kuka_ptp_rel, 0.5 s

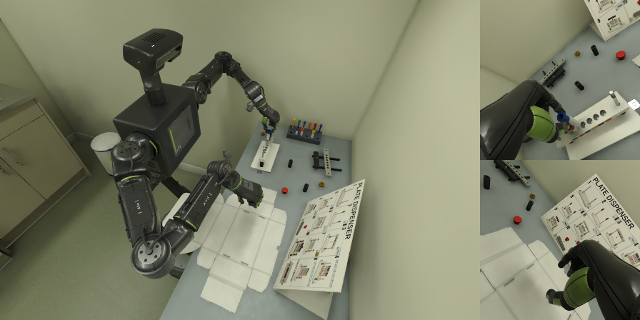R joints 77 48 -79 132 51 -80 64, 414 -104 172, 0 0 -100, 94 33 0, 28, tips 15 17 124, 15 76 125, 6 43 74, -10 40 66, -21 39 59. L joints 15 94 -20 135 60 -59 52, 383 333 176, 0 1 -100, -100 2 0, 3, tips 15 -33 124, 16 -57 126, 7 -45 63, -10 -42 56, -22 -42 51. Torso joints 426. Base. Camera 525 -574 897, -22 66 -72, 95 32 1

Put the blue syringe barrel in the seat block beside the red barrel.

R: PTP_REL {A1 0.00, A2 0.02, A3 0.01, A4 0.07, A5 -0.01, A6 -0.02, A7 0.04}
R: GRIP(27.4)
L: PTP_REL {A1 -1.53, A2 -1.16, A3 -1.84, A4 -0.33, A5 -3.79, A6 1.31, A7 1.22}
L: GRIP(0.2)
